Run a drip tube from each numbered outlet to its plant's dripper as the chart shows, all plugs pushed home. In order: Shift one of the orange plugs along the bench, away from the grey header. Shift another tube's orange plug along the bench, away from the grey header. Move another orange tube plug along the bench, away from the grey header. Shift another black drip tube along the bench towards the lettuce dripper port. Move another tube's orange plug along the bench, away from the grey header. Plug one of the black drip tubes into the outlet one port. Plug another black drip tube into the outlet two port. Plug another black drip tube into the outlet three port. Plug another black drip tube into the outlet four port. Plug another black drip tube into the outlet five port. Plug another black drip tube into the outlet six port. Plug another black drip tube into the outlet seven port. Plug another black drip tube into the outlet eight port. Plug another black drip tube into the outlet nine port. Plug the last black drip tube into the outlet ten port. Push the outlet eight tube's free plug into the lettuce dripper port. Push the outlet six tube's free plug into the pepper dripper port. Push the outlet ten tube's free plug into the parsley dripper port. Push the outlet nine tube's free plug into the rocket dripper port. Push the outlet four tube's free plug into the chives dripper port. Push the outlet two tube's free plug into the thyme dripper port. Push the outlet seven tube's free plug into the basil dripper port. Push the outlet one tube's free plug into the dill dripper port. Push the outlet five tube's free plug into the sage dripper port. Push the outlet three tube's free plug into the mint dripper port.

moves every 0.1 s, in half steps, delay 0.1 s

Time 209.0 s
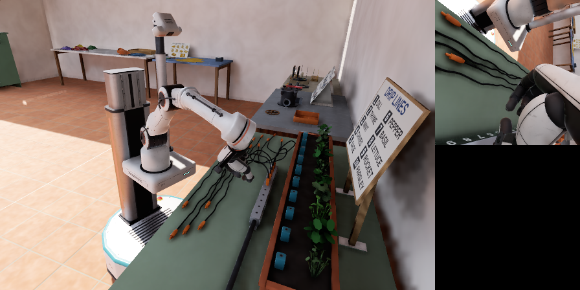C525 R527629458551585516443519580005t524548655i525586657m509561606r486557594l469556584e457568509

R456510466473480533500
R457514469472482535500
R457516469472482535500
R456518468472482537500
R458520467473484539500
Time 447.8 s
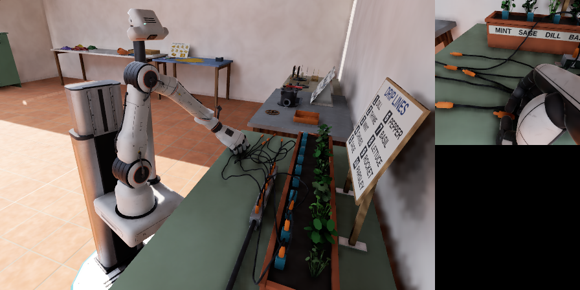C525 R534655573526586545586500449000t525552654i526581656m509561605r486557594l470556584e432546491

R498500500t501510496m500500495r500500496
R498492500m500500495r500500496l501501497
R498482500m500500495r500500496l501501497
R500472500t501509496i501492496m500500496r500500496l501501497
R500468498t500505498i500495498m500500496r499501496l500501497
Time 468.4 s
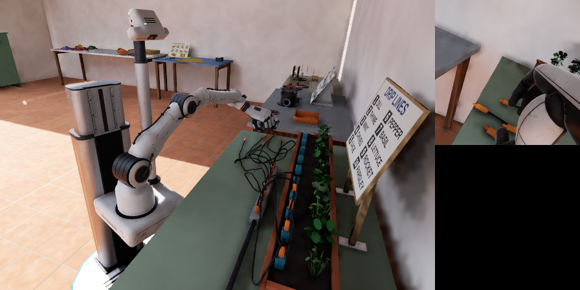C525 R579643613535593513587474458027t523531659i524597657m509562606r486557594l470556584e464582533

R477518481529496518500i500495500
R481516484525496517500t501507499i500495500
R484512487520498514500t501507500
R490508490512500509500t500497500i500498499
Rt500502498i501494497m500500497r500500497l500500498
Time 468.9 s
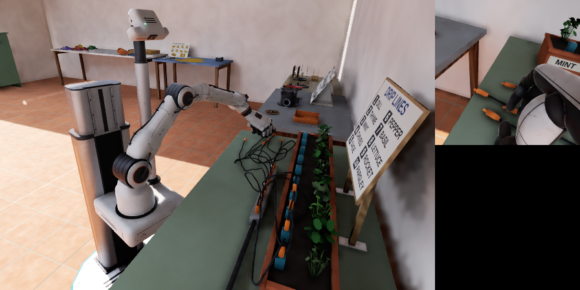C525 R573649611519591537590498457009t524544655i525586657m509562606r486557594l470556584e461569521

R499498496502500502500t500501500i500499500m499500500r499500500l500500501
Rt500506500i500501501m500500501l500500501
Rt500504500i500499500m500500501r500500501l500500501
R502502502500502500500t500503500i500501500m500500501
R512506513500506500500
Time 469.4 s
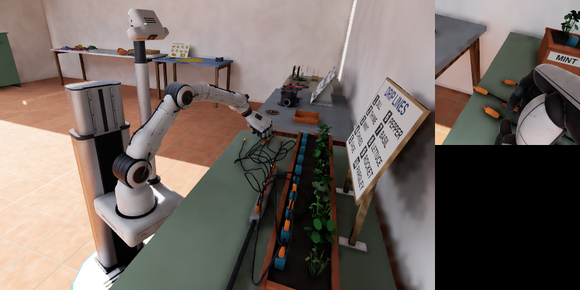C525 R573649610518591538590500457005t524547654i526584656m509562605r486557594l470556585e462570521

R518510522500510500500
R521512525500512500500
R518514522500510500500
R510514512500506498500
R503514505
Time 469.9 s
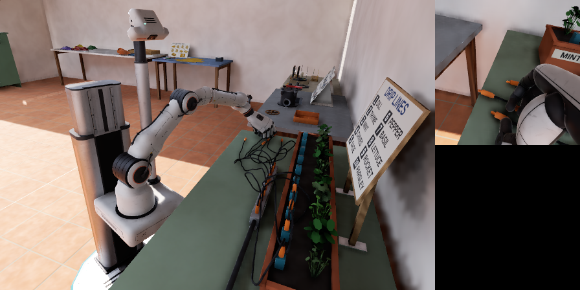C525 R577652615520591536586501450004t524548654i526585656m509562606r486557594l470556585e466578528

R500512500
R500512498500500500500
hold
hold
hold
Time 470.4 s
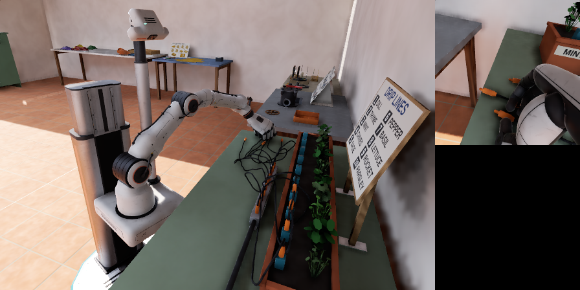C525 R578655616522591536586500449004t524548654i526585656m509562606r486557594l470556585e466580529

Ri499501501r499500500
Rt500504501i500496501
Rt500504500
Rt500504500i500495500
Rt500504500i501495500
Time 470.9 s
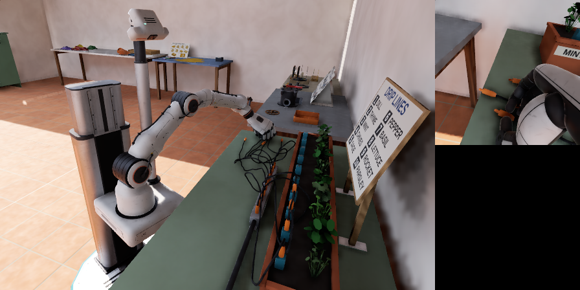C525 R578655616522591536586500449000t524551655i526582657m509562606r485557594l469556585e466580529

Rt500499500i500499500
Rt500503498i501495497m500500498r500500499l501500499
Rt501508496i502491495m500499495r501500496l501501496
Rt501511495i502488494
R498496498t501510496i501490495m500500495r500500496l501501496
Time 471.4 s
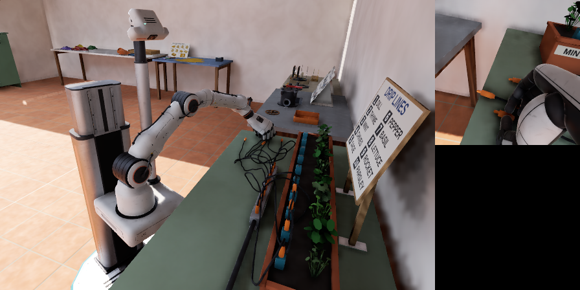C525 R578655616522591536586500449000t525552654i527579656m509561602r486557590l470556581e466580529

R498490500t500506497i500494497m500500495r500500496l501501497
R498480500r500500496l500501497
R498470498t501506498i501495498m500500496r500501496l500501497
R498464498t501505499i501496499m500500496r500501496l500501497
R500462498m500500496r500501496l500501497
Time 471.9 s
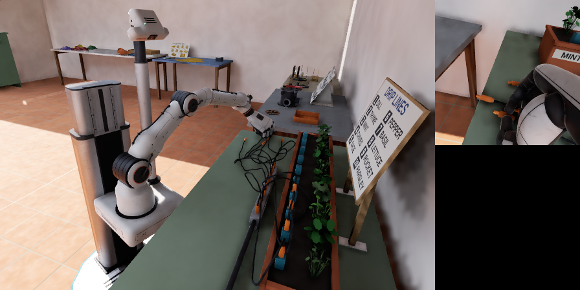C525 R578651616522591536586500449000t524552654i526578656m509561596r486557585l470558577e466579529

R500466498m500500496r499501496l500501497
R500474498m500501497l500501497
R498484498r499502498
Rm500502498
hold
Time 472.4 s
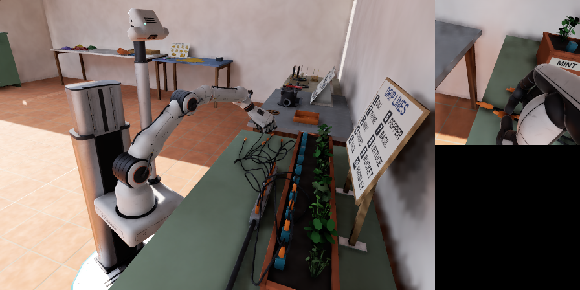C525 R578644616522591536586500449000t524553655i526579657m509563590r486559580l469559573e465578528

R500498500r500502499
hold
hold
hold
R498476498
R499450494
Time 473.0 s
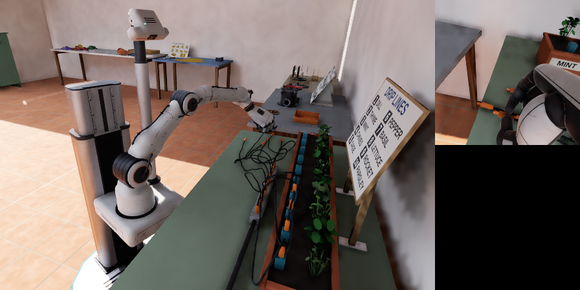C525 R578644616522591536586500449000t524553655i526579657m509564589r486561580l469559572e466578528

R499428477495498503500t501505497i501495497
R499426457489494506500t501504498
R498432432484488509500t501505497
R497446414477484512500t501506497i501494497
R500454404475484513500t500505498i500495498
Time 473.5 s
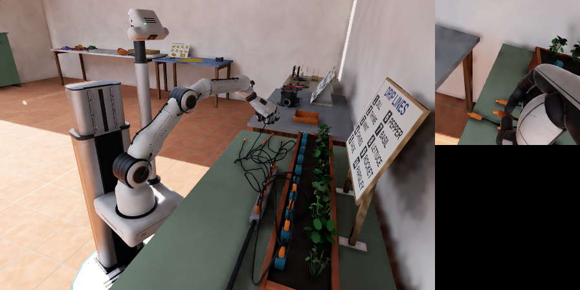C525 R577628608517594530588499453000t525552654i527578656m509564589r486561580l469559572e465573524

R498456403475484513500t501506497i501494497
R496456403473484511500t501507497
R497456405474484509500t501508496i501492495
R497456405474484509500t501509496i501491495
R497456405472484508500t501511495i502490494
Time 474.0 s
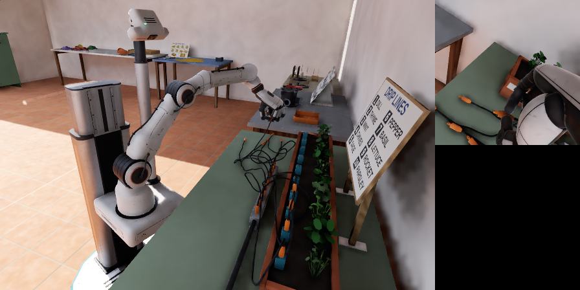C525 R577616581505599509594499467000t525553654i526578656m509564589r486561580l469559572e463565513

R495458407472484508500
R495462405472484508500i502489495
R495464405472486506500
R496464403471484504500
R496466403471484504500
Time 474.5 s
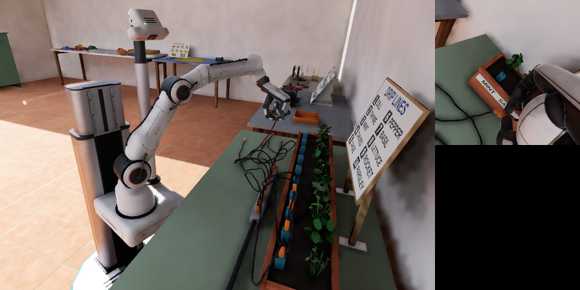C525 R575604551499598482599498484000t524553655i526578657m509564589r486561580l469559572e459558503

R496470401471484502500
R496474403471484502500
R494476401469484502500
R494478401469484500500
R494480401470484498500
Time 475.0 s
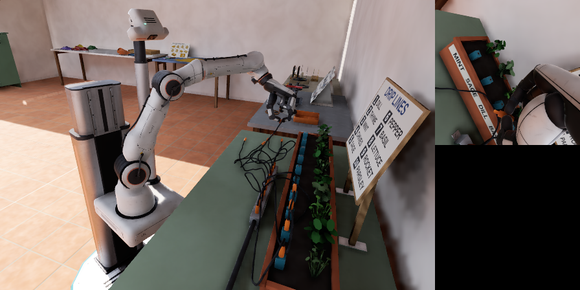C525 R575597526501591458600498499000t524553655i526578657m509563589r486561580l469559572e453553496

R494484401470484498500
R493488398470484498500
R493490398470484496500
R492490400471482494500
R493494398471482494500
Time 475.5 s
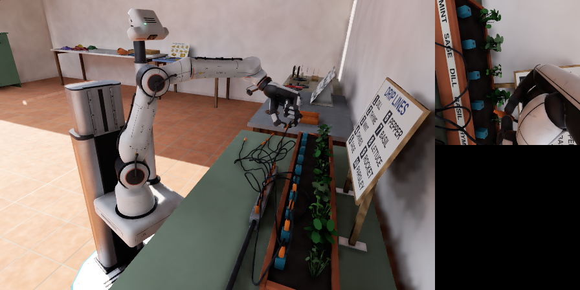C525 R574593495513574434599497517000t524553655i526578657m509563589r486561580l469559572e438546483

R493496396471484492500
R493498398471484490500
R493496398471484490500
R491496396471484490500
R491500394472482488500
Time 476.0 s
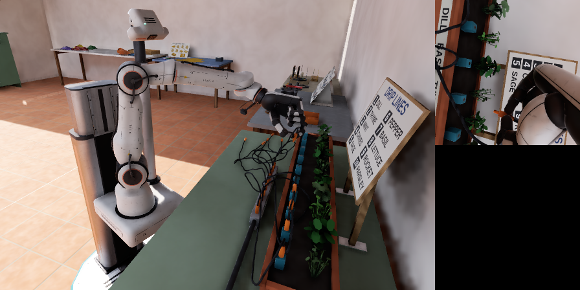C525 R574591469528554421595496532000t524553655i526578657m509563589r486561580l469559572e427544477

R492516411476484489500
R493536433484488490500
R497546465491494494500
R497542487
R498524500
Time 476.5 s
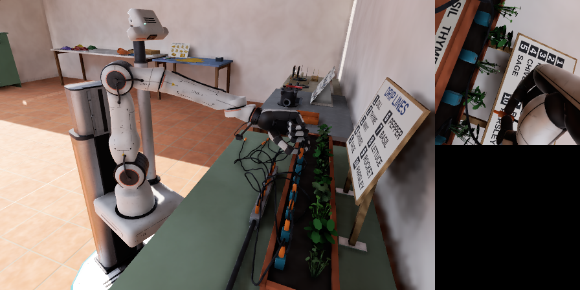C525 R574597448542536417590496544000t524553655i526578657m509563589r486561580l469559572e419543475

hold
hold
Rt501508497i502492496
Rt500505498i501495497m500501499
hold
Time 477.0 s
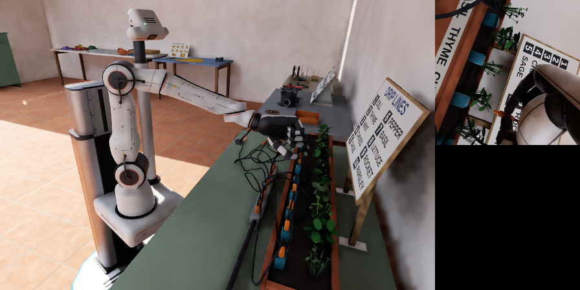C525 R574599448542535417590496543000t524553655i526578657m509564589r486561580l469559572e419543475

R496498499
hold
hold
hold
R498508500498500502500
R498518500
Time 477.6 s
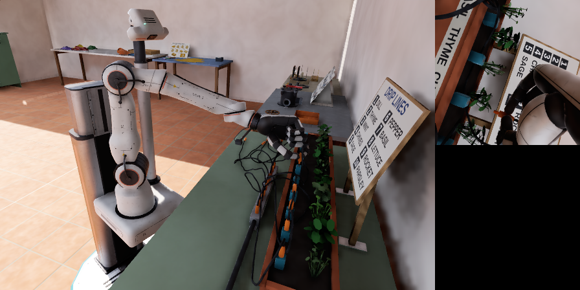C525 R574599448542535416590496543000t524553655i526578657m509564588r486561580l469559572e420543475

R498524500
R498522500498500502500
R498522500
R498522498
R498522498498500502500
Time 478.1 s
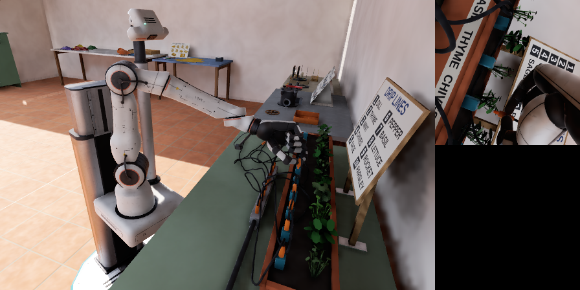C525 R574605448541535416590498543000t524553655i526578657m509564588r486561580l469559572e422543475

R498522500
R500520500498500502500
R498518500
R498510500
R498502500
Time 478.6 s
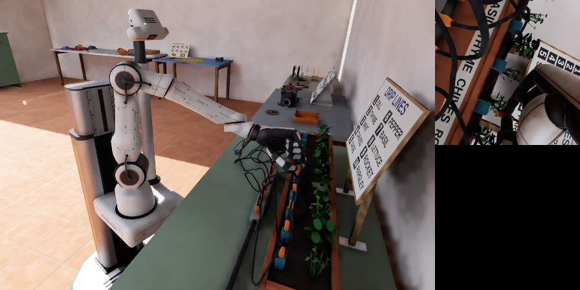C525 R574611448541534415590500543000t524553655i526578657m509564588r486561580l469559572e425543476

hold
hold
R498502498
R498506498500500498500
R498508498501500496500
R498506498
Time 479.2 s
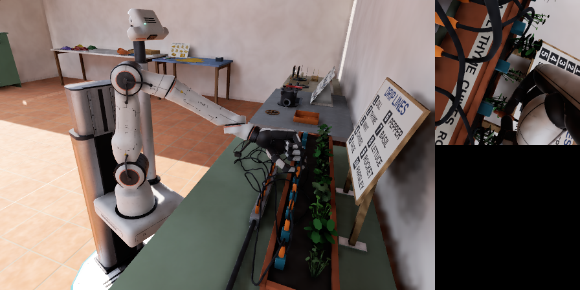C525 R574613448541533415590498543000t524553655i526578657m509564588r486561580l469559572e425544476

R498504498
R498504500
R498504500
Rt501506497i501493496m500500501
Rt502507497i502492496
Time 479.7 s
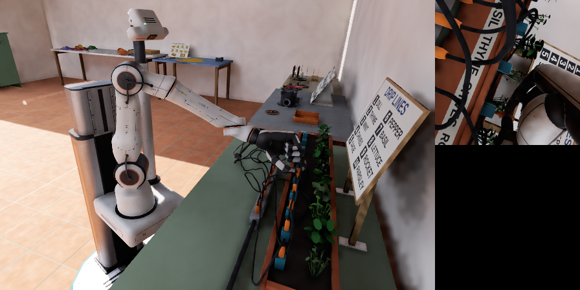C525 R574614448542533415590498543000t523553655i526578657m509564589r486561580l469559572e426544476

Rt502508496i502491495
R498502498500502500500t502511495i502489494
R498504498500508500500t502514493i502486492
R498508498500510500500i503486491
R496512497500496500500t503515493i503485491
R495514497500480500500
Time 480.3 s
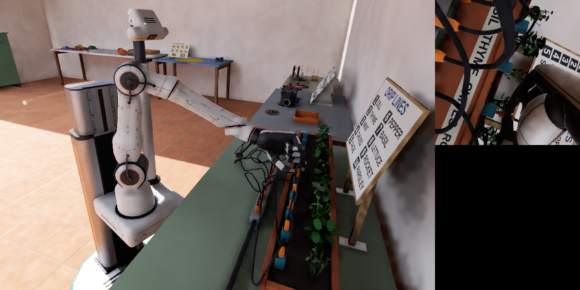C525 R574615448538533414592498540000t523553654i526578657m509564589r486561580l469559572e428544476

R493514496500472500500
R493516496500474502500
R495516497502496502500
R498516498502520502500
R502516498500530502500
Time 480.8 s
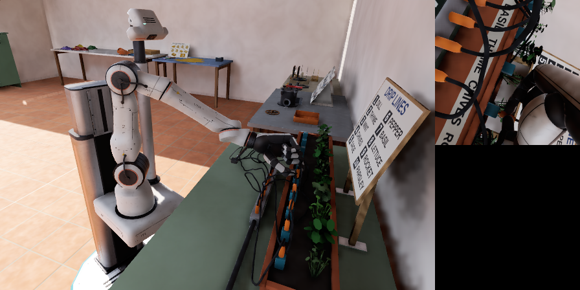C525 R574616448549533419586497551000t522554654i526579657m509564589r486561580l469559572e423543475

R502518500500528502500
R498514500498506500500
R496512499500486502500
R496508497500488502500
R498504500500498502500
